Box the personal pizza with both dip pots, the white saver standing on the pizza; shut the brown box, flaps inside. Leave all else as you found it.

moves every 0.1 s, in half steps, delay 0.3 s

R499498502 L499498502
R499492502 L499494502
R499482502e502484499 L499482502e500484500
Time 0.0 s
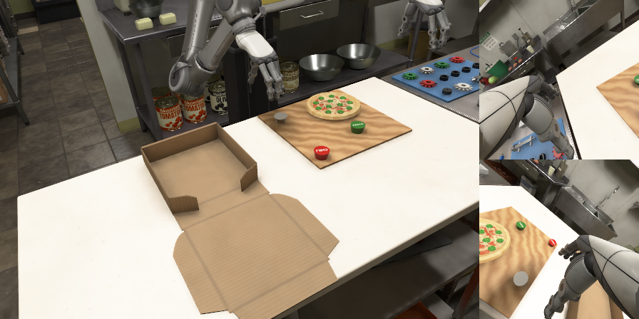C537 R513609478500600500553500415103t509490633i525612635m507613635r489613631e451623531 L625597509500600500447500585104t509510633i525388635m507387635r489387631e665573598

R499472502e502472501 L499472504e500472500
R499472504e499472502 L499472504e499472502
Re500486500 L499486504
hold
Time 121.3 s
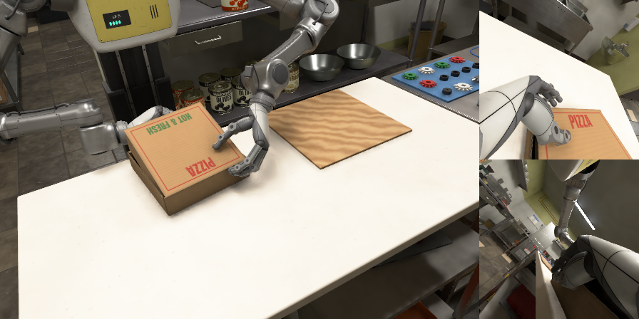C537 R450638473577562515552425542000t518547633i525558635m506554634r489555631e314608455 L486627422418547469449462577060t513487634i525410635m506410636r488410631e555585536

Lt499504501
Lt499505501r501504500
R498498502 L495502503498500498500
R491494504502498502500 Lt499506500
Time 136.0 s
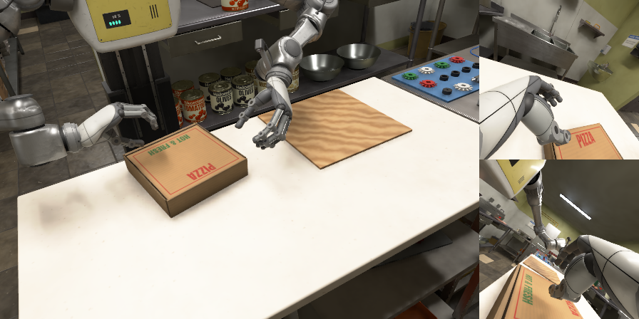C537 R437613434565567535559426532042t514521634i525580636m506580636r489580631e310590436 L501612426426551457445490583062t512488634i525410635m506410636r489410631e559579550

hold
hold
hold
hold
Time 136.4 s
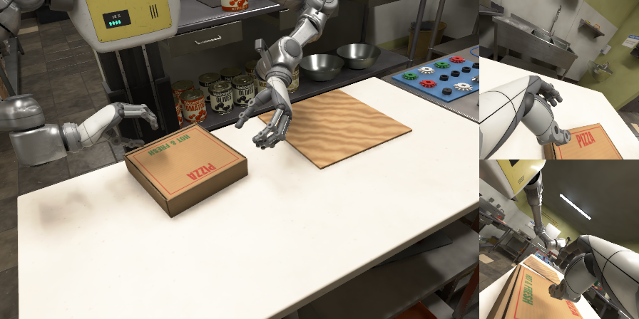C537 R437613435565567535559426532042t514521634i525580636m506580636r489580631e310590436 L501612426426551457445490583062t512488634i525410635m506410636r489410631e559579550

done
